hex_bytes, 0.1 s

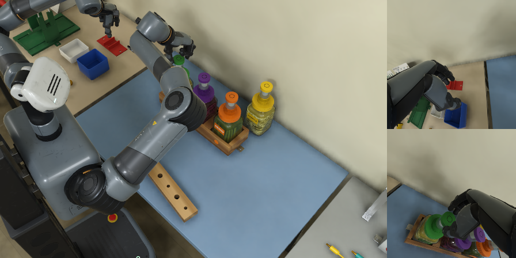R -38 958 1018, 0 100 -1, 81 1 59, 42, tips 17 17 123, 26 75 125, 6 75 125, -13 41 60. L -293 955 1166, 1 100 0, -16 1 -99, 48, tips 17 -14 124, 26 -78 125, 6 -79 125, -13 -40 66. Base. Camera 1207, 1 81 59, 100 -1 0

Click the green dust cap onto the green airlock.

7F17E97A780080080080280080080080080080080080080080080081B800800800800800800817800800800800800800800800800800800800800800800
